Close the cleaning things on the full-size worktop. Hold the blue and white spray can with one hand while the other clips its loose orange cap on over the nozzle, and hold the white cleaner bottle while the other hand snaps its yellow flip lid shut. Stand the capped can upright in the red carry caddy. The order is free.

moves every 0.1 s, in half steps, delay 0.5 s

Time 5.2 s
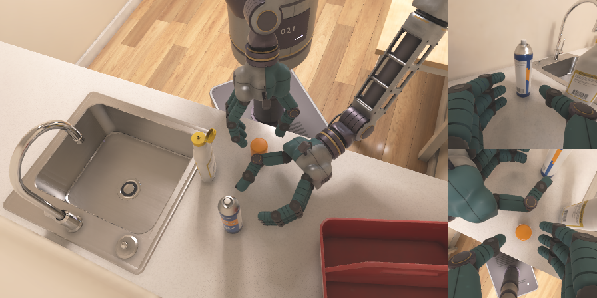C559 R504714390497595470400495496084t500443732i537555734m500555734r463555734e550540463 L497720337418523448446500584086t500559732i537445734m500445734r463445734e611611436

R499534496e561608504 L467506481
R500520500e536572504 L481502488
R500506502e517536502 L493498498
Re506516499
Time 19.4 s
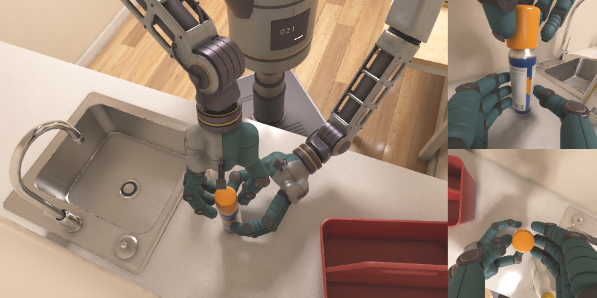C559 R481686327496596471400496499051t500460732i537534734m500540735r463534734e419557433 L482723329418523447446500584051t500541731i537463734m500461734r463462734e600618433

Rt500501500m500498500
Rt500499500m500501500
Rt500499500i500502500m500501500r500502500
Rt500498500i500503500m500502500r500503500
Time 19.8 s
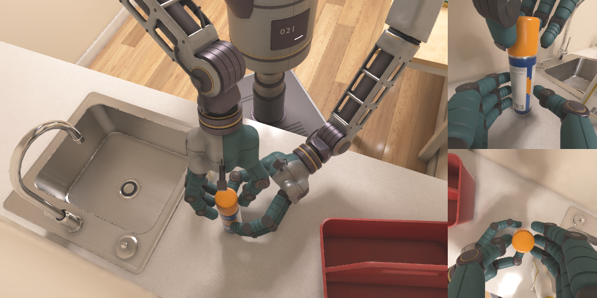C559 R481687328497595470400496499052t500460732i537534734m500540735r463534734e419557433 L483723329418523447446500584051t500541731i537463734m500461734r463462734e600618433

Rt500497500i500504500m500502500r500504500
Rt500494500i500507500m500505500r500507500
Rt500489500i500512501m500509500r500512501
Rt500492500i500511501m500507500
Rm500503499r500507500
Rr500503500
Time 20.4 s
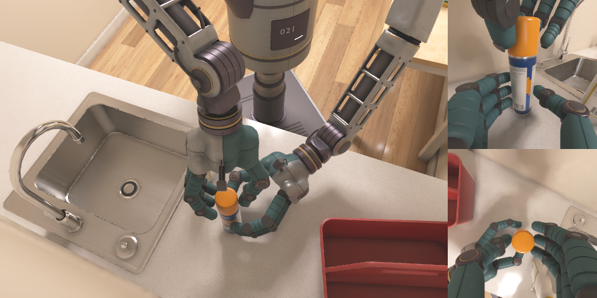C559 R481687328497595470400496499056t500458732i537536734m500542735r463536734e419558433 L482723329418523447446500584051t500541731i537463734m500461734r463462734e599618433

hold
R503494503r500501500
R503482503
R501466504
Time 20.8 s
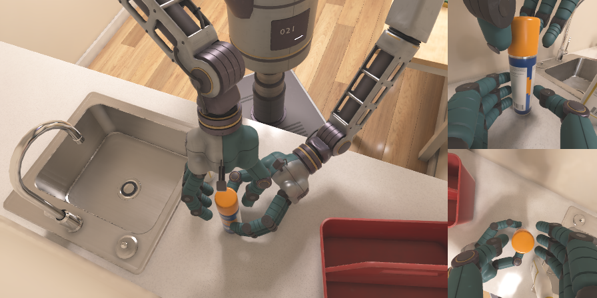C559 R481687328497595470400496499073t500449732i537548735m500550735r463547735e419558433 L482723329418523447446500584051t500541731i537463734m500461734r463462734e600618433

R497444503498500500500e498486515
R491434504496500501500e495480522
R472442505494500499500e488478528
R454460505494500499500e483482531
R439486505496500499500e476492527
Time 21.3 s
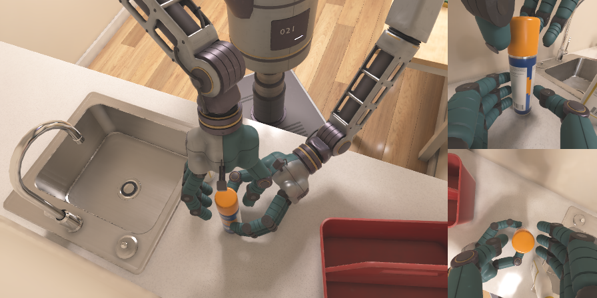C559 R481686328497595470400496499073t500448732i537549735m500549734r463549734e419556434 L482723329418523447446500584051t500541731i537463734m500461734r463462734e600618433

R439502505496500499500e476502520
R457514502e483510506
R478520503498502500500e490516494
R497520503e496518484
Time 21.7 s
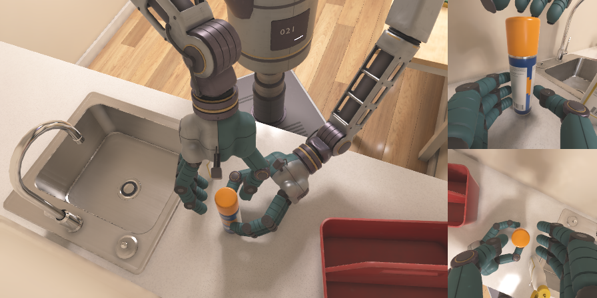C559 R477675328496594467400496500073t500448732i537549735m500549734r463549734e417550441 L482723329418523447446500584051t500541731i537463734m500461734r463462734e599619433

R501518504 L503496503
R499526504t500499500
R497532505
R495534505t500497501 Lt500485496
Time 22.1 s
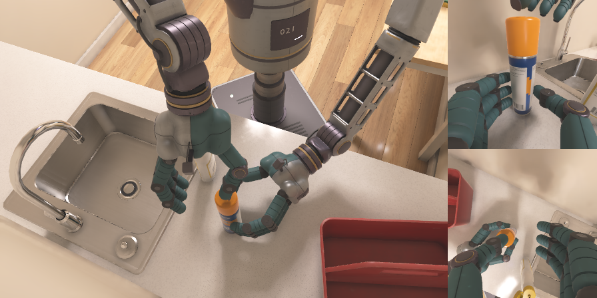C559 R467676328497594465400497499073t500448732i537549735m500549734r463549734e414549445 L483723329418523447446500584051t500541731i537463734m500461734r463462734e600619433

R493536504t500496502 L500496502
Rt500495502 Lm500509498
Rt500494503
R495534505t500493503
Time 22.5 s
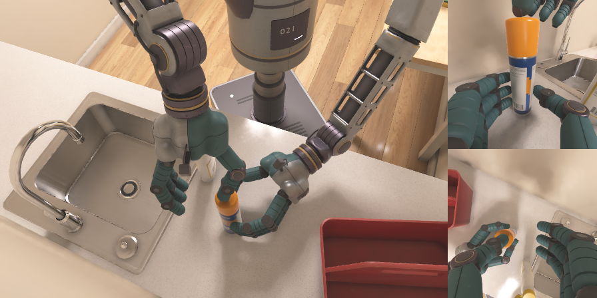C559 R467678328499593464400499500070t500451731i537549735m500549734r463549734e412550445 L483723329418523447446500584051t500540731i537462734m500461734r463462734e599619432

hold
Rt500493504
R495526505t500492504
R495514505t500491504
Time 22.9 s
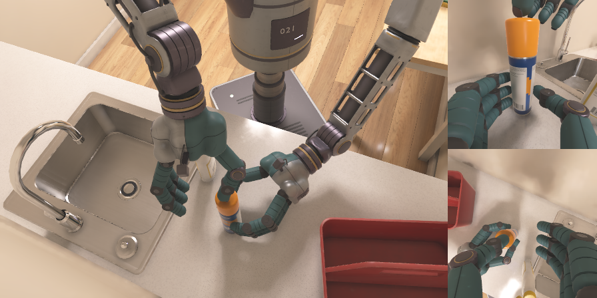C559 R467678327502593463400502500070t500451730i537549735m500549734r463549734e411551445 L483723329418523447446500584051t500540731i537462734m500461734r463462734e599619432

R505498505
R522482505t500493503e527496477 L501496504
R545476505501500512500e532498471
R565478505t500500499e537500466
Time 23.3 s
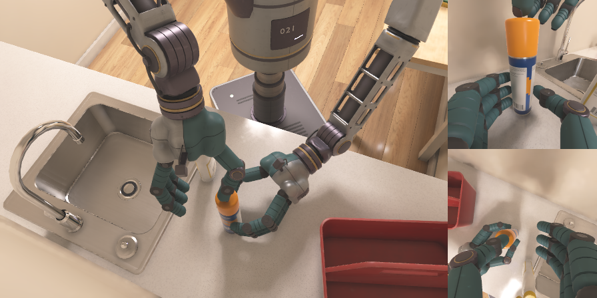C559 R467678328503593463400503500071t500450731i537549735m500549734r463549734e411551446 L483723329418523447446500584051t500540731i537462734m500461734r463462734e599619432

R570496508t500504498e534510461
R555518505t500505498
R532538504 L500496502
R515550502t500502499
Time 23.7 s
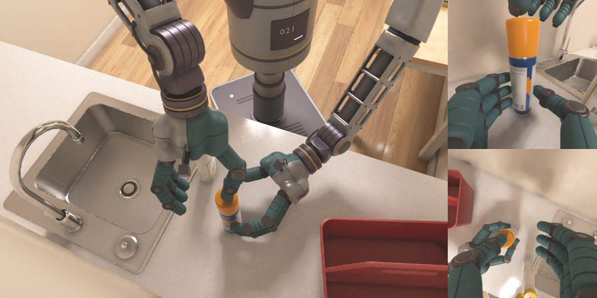C559 R470676328499593464400499500078t500443734i537549735m500549734r463549734e414549444 L483723329418523447446500584051t500541731i537463734m500461734r463462734e600618433

R503548505
R501536504e493530479
R501518504
R501508506
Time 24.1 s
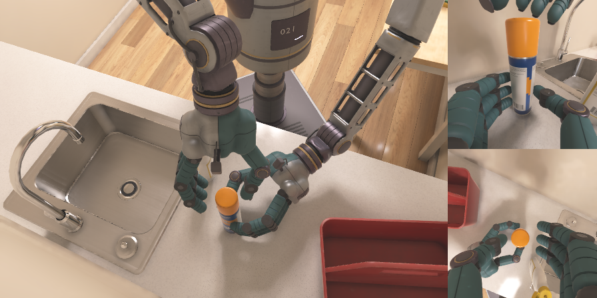C559 R481679328496593465400495500074t500447733i537549735m500549734r463549734e419551438 L482723329418523447446500584051t500541731i537463734m500461734r463462734e600618433

R501500504
hold
hold
Rt500506500i500494500m500495500r500495500
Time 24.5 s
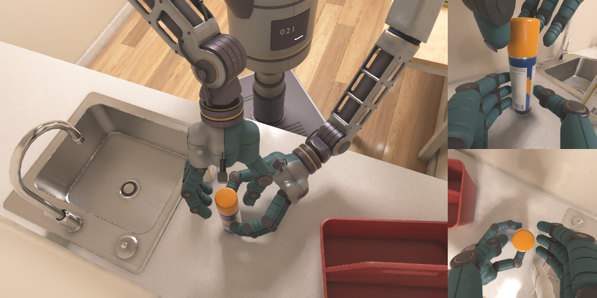C559 R481687328496593465400496500073t500448732i537549735m500549734r463549734e419554435 L482723329418523447446500584051t500541731i537462734m500461734r463462734e600618433

Rt500511500i500488500m500489500r500489500
Rt500512500m500488500r500488500
Rt500503500i500498500m500499500r500499500
Rt500509498i500497499m500497499r500497499
Rt500513496i500495498m500494498r500495498
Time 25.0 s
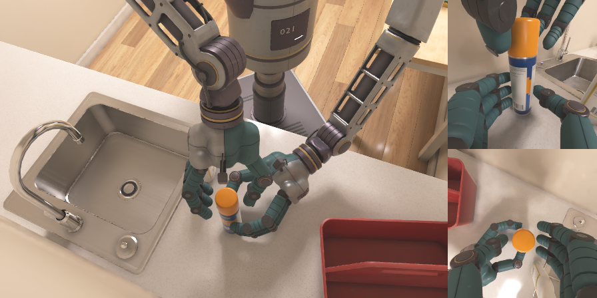C559 R481688328496593465400496500072t500449732i537548735m500549734r463548734e419555435 L482723329418523447446500584051t500541731i537462734m500461734r463462734e600618433

R503494503t500519495i500489498m500489498r500490498
R501490504m500488497
R501488504t500514496i500494499m500486497r500494499
Rt500510497m500487498r500497500
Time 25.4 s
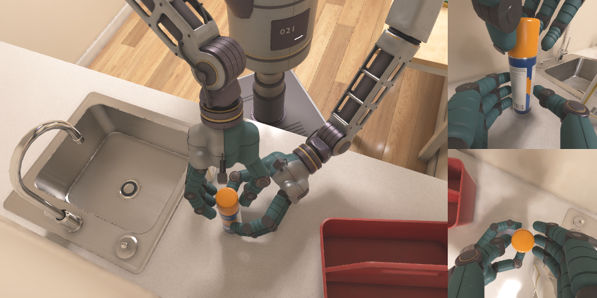C559 R481688328496593465400496500055t500458732i537539735m500541734r463540734e419555435 L482723329418523447446500584051t500541731i537462734m500461734r463462734e600618433

Rt500506499i500501501m500488499r500500501
Rt500503499i500503501m500490498r500503501
Rt500502500i500504501m500491498r500504501
Rt500502500m500494499r500503501 Lt500489497i500506498m500507498r500506498
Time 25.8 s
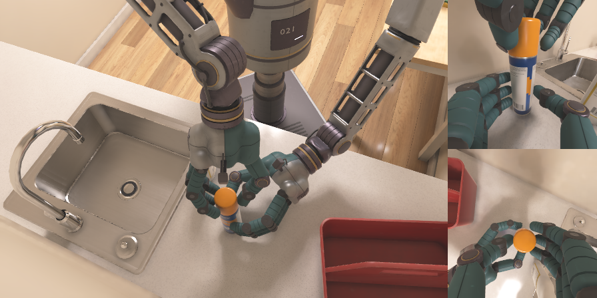C559 R481688328496593465400496500050t500464731i537529733m500543735r463531732e419555435 L482723329418523447446501584051t500541731i537463734m500461734r463462734e600618433

Rt500501500i500499500m500498500r500499500 Lt500496499i500502499m500502499r500502499
Rt500501499m500501500 Lt500501500i500499500m500499500r500499500
Rt500500499i500499500m500502500r500499499 Lt500501500i500499500m500499500r500499500
Rt500499500i500501500m500503500r500501500 Lt500502500i500498500m500498500r500498500
Rt500498500i500503500m500503500r500503500 Lt500502500i500498500m500498500r500498500
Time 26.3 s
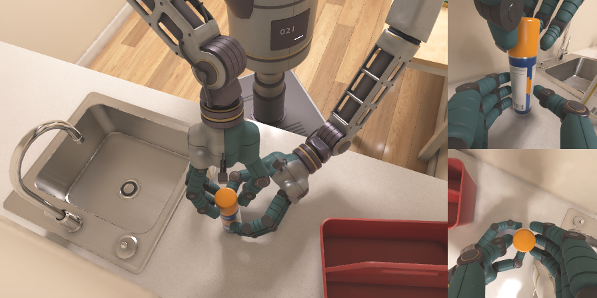C559 R481688328496593465400496500052t500461732i537532733m500542735r463533733e419555435 L482723329418523447446500584051t500541731i537463734m500461734r463462734e600618433

Rt500495500i500508500m500505499r500508500 Lt500506500i500493500m500494500r500494500
Rt500487500i500516501m500509499r500514501 Lt500511500i500489500m500490500r500489500
Rt500487500i500515501m500506499r500514501 Li500490500
Rt500492500m500502500 Lm500494500
Ri500505500m500498499
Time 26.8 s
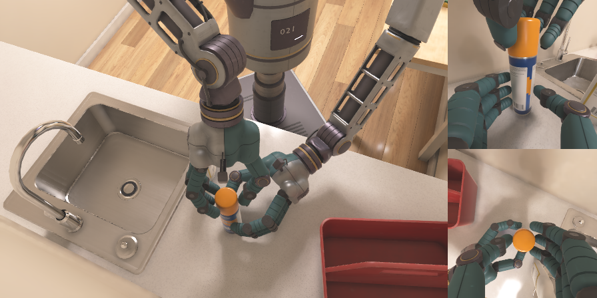C559 R481687328496593464400496500056t500460732i537531733m500545736r463532733e419555435 L483723329418523447446500584056t500543731i537460734m500459734r463459734e600618433

hold
R500498502
R500506502m500499500
R503516503
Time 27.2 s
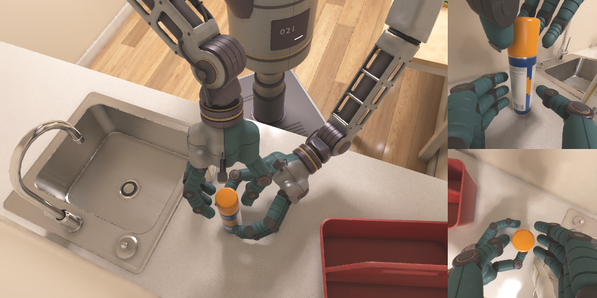C559 R481687328496593465400496500075t500449732i537546734m500552735r463546734e419555435 L482723329418523447446500584074t500552731i537450734m500450734r463449734e600619433

R505528505
R503536503
R501534504e495530481
R503524503498500499500
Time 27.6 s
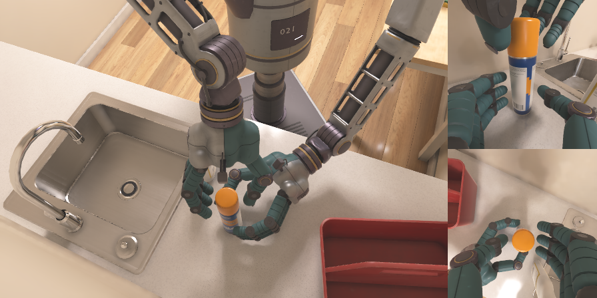C559 R481688328496593465400496500074t500448732i537549734m500550734r463548734e419555435 L482723329418523447446500584077t500554731i537449734m500448734r463448734e600619433

R503510505
hold
hold
hold
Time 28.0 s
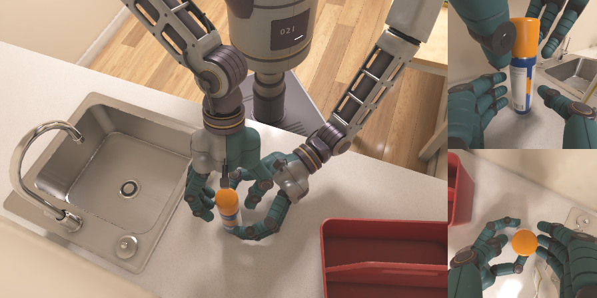C559 R481695328496594465400496500073t500448732i537549734m500549734r463548734e419559432 L483723329418523447446500584077t500554731i537449734m500448734r463448734e600618433

hold
Rt500505500i500495500m500495500r500495500 Lt500507500i500493500m500494500r500494500
Rt500511500i500489500m500489500r500490500 Lt500512500i500488500m500488500r500488500
Rt500512500i500489500m500489500r500489500 Lt500515500i500485500m500485500r500485500
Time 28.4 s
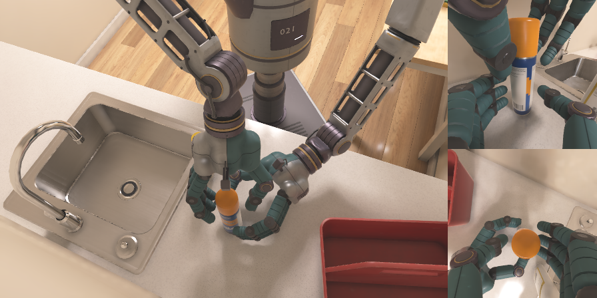C559 R482697329497593464400497500073t500448732i537549734m500549734r463548734e419560431 L483723329418523447446500584077t500554731i537449734m500448734r463448734e600618433

Rt500512500i500489500m500495500r500489500
Rt500500499i500502500m500501500r500502500
Rt500506497i500500499m500497498r500501499
Rt500514495i500496498m500490497r500497498
Rt500520493i500491497m500489497r500491497
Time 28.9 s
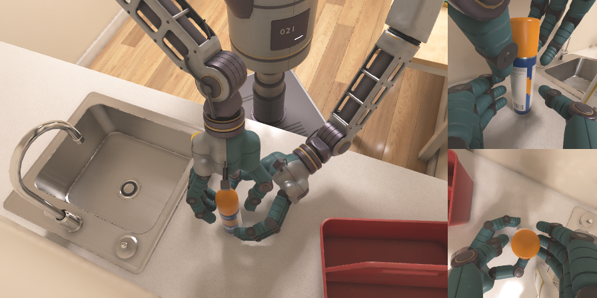C559 R482697328497593464400497500061t500454732i537542734m500543734r463542734e419560431 L482723329418523447446500584092t500561731i537441734m500441734r463440734e600619433

R500488502i500493498m500488497 L506494507
R500472502t500519495i500492499m500481497r500491499 L515492513
R504454501t500516496m500478496 L530488521
R512436497t500516496i500494499m500475494r500495500 L542484529
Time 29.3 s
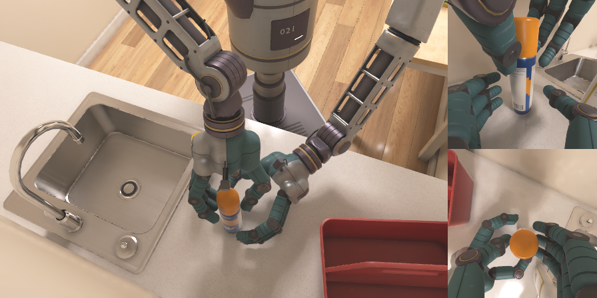C559 R482697328497593464400497500053t500460730i537538734m500541734r463538734e419560431 L482723329418523447446500584108t500569731i537433734m500433734r463433734e600619433

R524424488t500517495i500493499m500473493r500496500e514490499 L555480538
R535418475500502502500t500516495i500494499m500474494r500498500e520498489 L566478543e543468516
R549422463t500514496i500496500m500477495r500500501 L570478551500504500500
R564430451500502500500t500512497i500498500m500481496r500502501 L564478552500508500500
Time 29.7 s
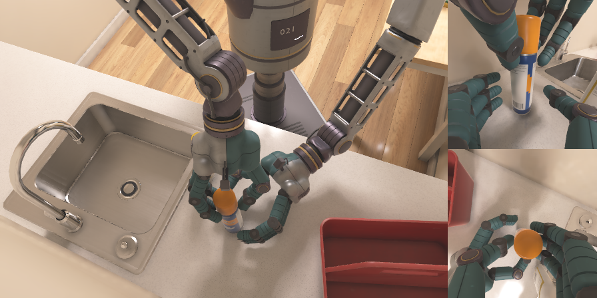C559 R481695328497593464400497500050t500467729i537530732m500546735r463528731e419558433 L484723330418523447446501584108t500569731i537433734m500433734r463433734e602617433

R575436444498502500500t500511497i500499500m500482496r500503501 L550478554500512502500
R580438439498502500500t500509498i500500499m500483497e560528444 L534480553500516502500
R580442441498502500500t500507498i500501500m500484496r500503500e564532443 L511482553500522502500
R583446444t500506498i500501500m500485496e569530446 L488486552500530500500
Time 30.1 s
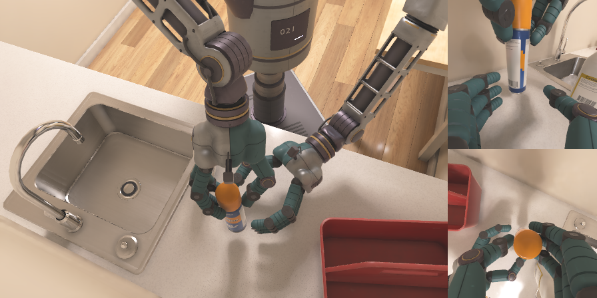C559 R486681325496593464400497501050t500466730i537528732m500544736r463525732e423555433 L496720338419523446445501583108t500569731i537433734m500433734r463433734e613609437

R588454456496502501500i500502501r500502501e574526451 L474488552500534500500
R595460466494504501500m500483496e578524456 L466488554500536500500
R602472481i500501500m500484496e581522460 L462490555500536500500
R607482492494502501500t500508498r500499500e582520465 L458490554500538500500
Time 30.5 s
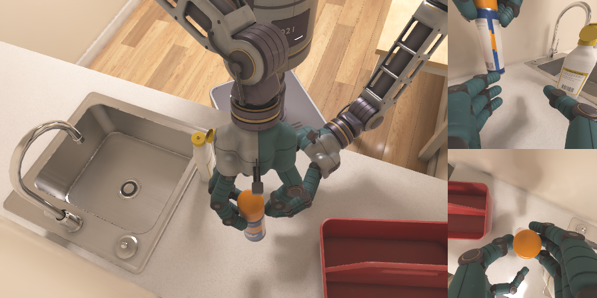C559 R499670314496594465400497502051t500465731i537528733m500544736r463527732e431557426 L505716347416523451449501586109t500570731i537433734m500433734r463433734e618604440

R612488501t500509498i500499500e583522467 L457492550500534500500
R613492507496502499500m500484496e585522471 L453496544500530500500
R607494509496502499500e582524474 L454496538500526502500
R593494508 L456496529500520500500
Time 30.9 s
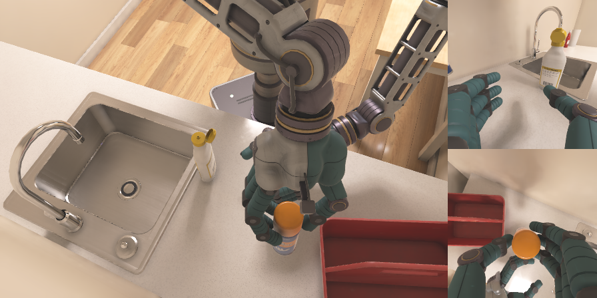C559 R519661304495594466400497504051t500464731i537530733m500543736r463530733e450564414 L499714359407523472471500596109t500570731i537433734m500433734r463433734e611601438

R574496508 L464498521500514500500
R553494507498500499500t500508498 L470500513
R532494506 L482500509
Rm500485497 L491498504498500500500
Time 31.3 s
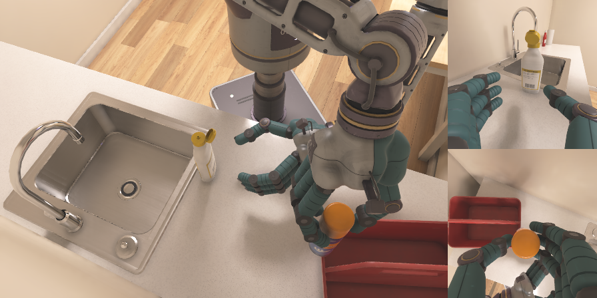C559 R542660303494594466400496506051t500463731i537529733m500543736r463529733e466567409 L490714368403523493493500600109t500570731i537433734m500433734r463433734e601603434

R503494503t500508498i500501500
Rm500486497
R501494504t500507498
Rr500501500
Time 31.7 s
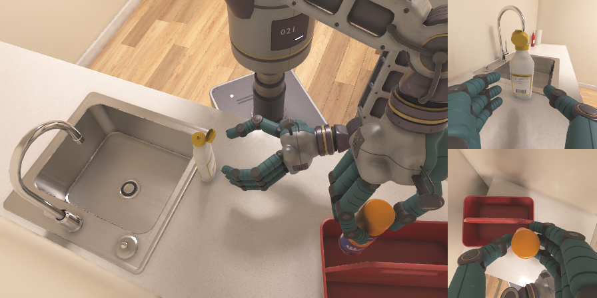C559 R555660304494593465400496507051t500463732i537529733m500542736r463529733e476569407 L483714372403523502502500600109t500570731i537433734m500433734r463433734e596604433

hold
hold
R501492506 L501496506
hold
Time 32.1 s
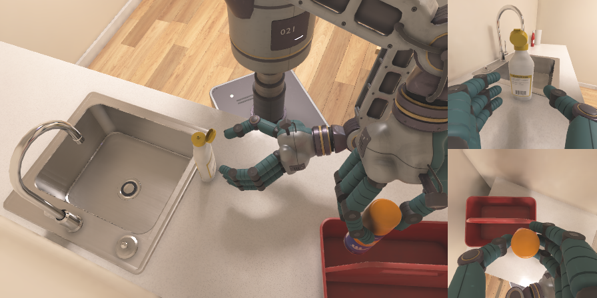C559 R556660304494593464400497507051t500463732i537530733m500542736r463529733e475568407 L483714372403523502502501600109t500570731i537433734m500433734r463433734e596605433

hold
hold
R503508503
R501526506
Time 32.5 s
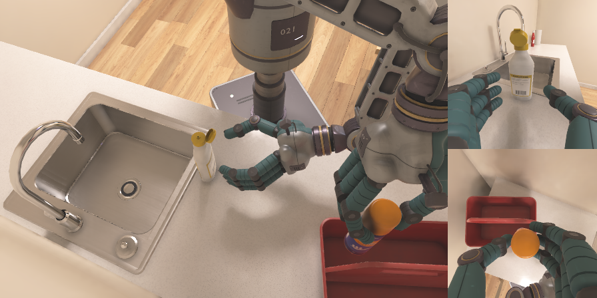C559 R556660304495593464400497507051t500463732i537530733m500542736r463530733e475568407 L483714372403523501502501600109t500570731i537433734m500433734r463433734e596605433

R501552506e504536483
R501568504499500502500e505542480
R501582504e507546480
R501584504e506544482
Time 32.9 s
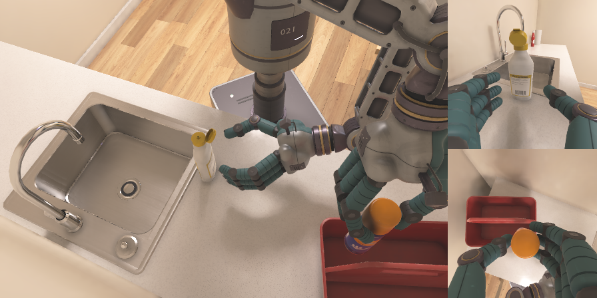C559 R556660304495593464400497507051t500463732i537530733m500542736r463530733e475568407 L483714372403523501502501600109t500570731i537433734m500433734r463433734e596605433

R502584508e504546483
R501576506e506544484 L501494504
R501562506
R501544504
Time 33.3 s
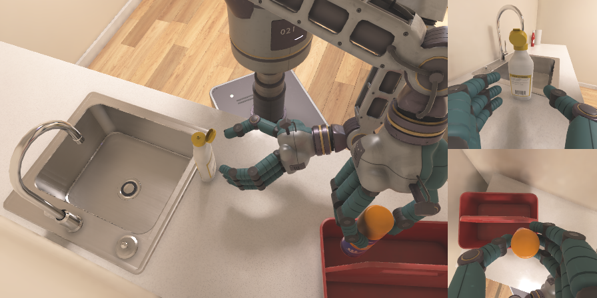C559 R556674304493593464400495507051t500463732i537530733m500542736r463530733e475574405 L483714372403523501502501600109t500570731i537433734m500433734r463433734e596604433

R501526504
R501514504
R501506504
R501502506
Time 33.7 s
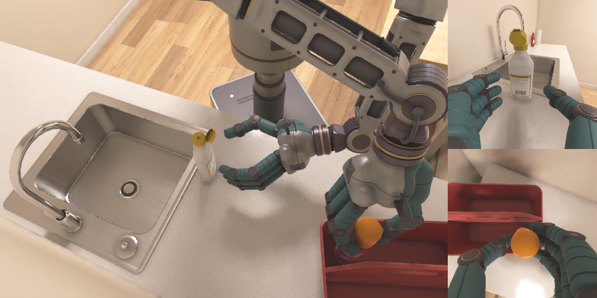C559 R556691305493593464400495507051t500463732i537530733m500542736r463530733e476582402 L483714372403523501502501600109t500570731i537433734m500433734r463433734e596604433

hold
R503502503
hold
Rm500485496r500499500
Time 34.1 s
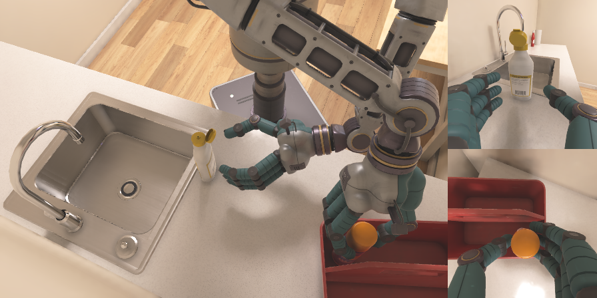C559 R556696305493593464400496507051t500463732i537530733m500542736r463530733e476583401 L483714372403523501502501600109t500570731i537433734m500433734r463433734e596604433

hold
R501494504
hold
hold
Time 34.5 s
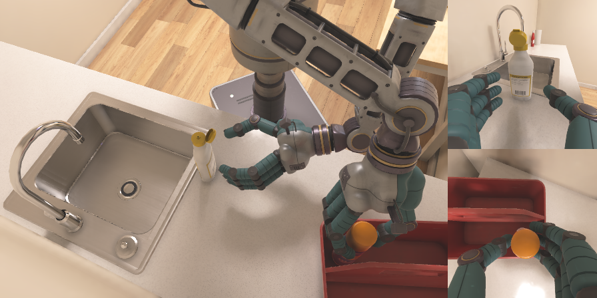C559 R556696304493593464400496507051t500463732i537530733m500542736r463530733e476583401 L483714372403523501502501600109t500570731i537433734m500433734r463433734e596605433

hold
hold
R501494504
hold
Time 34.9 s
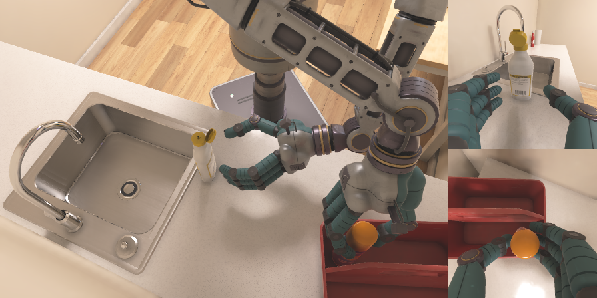C559 R556696304494593464400496507051t500463732i537530733m500542735r463529733e476583401 L483714372403523501502501600109t500570731i537433734m500433734r463433734e596605433

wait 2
R501496504t500506499m500488497
Rt500502499m500496499
Rt500499500m500501500
Rt500499500i500502500m500501500r500502500
Rt500498500i500503500m500502500r500503500
Rt500497500i500503500m500502500r500504500
Rt500495500i500507500m500504500r500507500
Rt500490500i500514501m500509499r500514501
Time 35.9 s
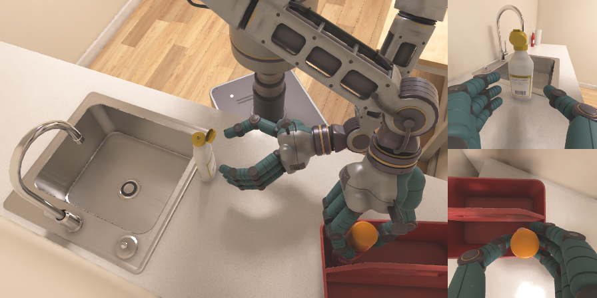C559 R556696305494593464400496507054t500461732i537530733m500543736r463529733e476583401 L483714372403523501502501600109t500570731i537433734m500433734r463433734e596604433

Rt500490500i500515501m500511499r500515501
Rt500492500m500507499
Rm500500499
Rm500495500r500503500
R500494502m500494500
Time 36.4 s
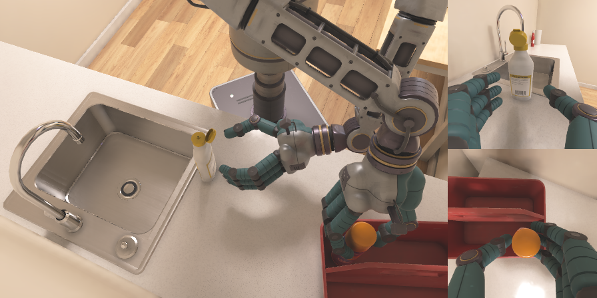C559 R556696305494593464400496507059t500459732i537534733m500546736r463534733e476583401 L483714372403523501502501600109t500570731i537433734m500433734r463433734e596604433

R501486504m500496500 L497496503
R503476503 L490498502
R503454503 L484498502
R501432504 L480500501
